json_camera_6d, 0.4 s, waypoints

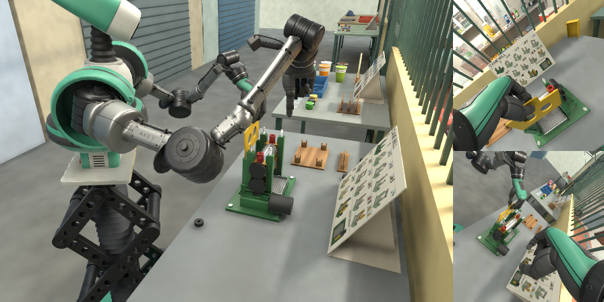R 160 -109 861, 0 90 44, 19 -43 88, 21, tips 15 22 125, 15 71 125, 7 44 74, -10 40 66, -21 39 60. L 88 -109 1164, -1 95 32, -87 -16 47, 0, tips 15 -38 124, 19 -53 126, 4 -52 123, -12 -49 122, -27 -50 109. Base. Camera 706, -1 -90 -44
{"right": {"position": [0.160, -0.109, 0.861], "rotation": [-0.982, -0.082, 0.170, 0.189, -0.428, 0.884], "gripper": 0.021, "thumb": [0.015, 0.022, 0.125], "index": [0.015, 0.071, 0.125], "middle": [0.007, 0.044, 0.074], "ring": [-0.010, 0.040, 0.066], "little": [-0.021, 0.039, 0.060]}, "left": {"position": [0.088, -0.109, 1.164], "rotation": [-0.499, 0.272, -0.822, -0.866, -0.163, 0.472], "gripper": 0.000, "thumb": [0.015, -0.038, 0.124], "index": [0.019, -0.053, 0.126], "middle": [0.004, -0.052, 0.123], "ring": [-0.012, -0.049, 0.122], "little": [-0.027, -0.050, 0.109]}, "base": [0.000, 0.000, 0.000]}

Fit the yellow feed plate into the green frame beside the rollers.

{"right": {"position": [0.160, -0.109, 0.861], "rotation": [-0.982, -0.081, 0.170, 0.189, -0.428, 0.884], "gripper": 0.021, "thumb": [0.015, 0.022, 0.125], "index": [0.015, 0.071, 0.125], "middle": [0.007, 0.044, 0.075], "ring": [-0.010, 0.040, 0.066], "little": [-0.021, 0.039, 0.059]}, "left": {"position": [0.087, -0.102, 1.165], "rotation": [-0.499, 0.255, -0.828, -0.866, -0.161, 0.473], "gripper": 0.001, "thumb": [0.016, -0.053, 0.119], "index": [0.019, -0.041, 0.121], "middle": [0.004, -0.051, 0.123], "ring": [-0.012, -0.048, 0.121], "little": [-0.027, -0.050, 0.109]}, "base": [0.000, 0.000, 0.000]}
